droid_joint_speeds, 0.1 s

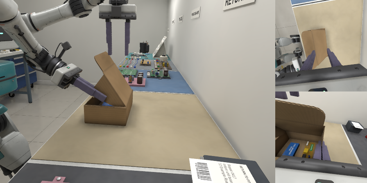R joints 111 2 -125 113 -143 75 126, 535 23 102, 85 9 -51, 10 -99 0, 2. L joints 111 17 -91 58 -76 104 -42, 561 132 250, 2 0 -100, 99 10 2, 52. Torso joints 294. Base. Camera 762 -622 332, -15 94 -29, 98 17 4

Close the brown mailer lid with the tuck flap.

[0.00, 0.00, 0.00, 0.00, 0.00, 0.00, 0.00, 1.00, -0.06, 0.21, 0.00, 0.54, 0.00, -0.13, 0.30, 0.60, 0.000, 0.000, 0.000, 0.00]
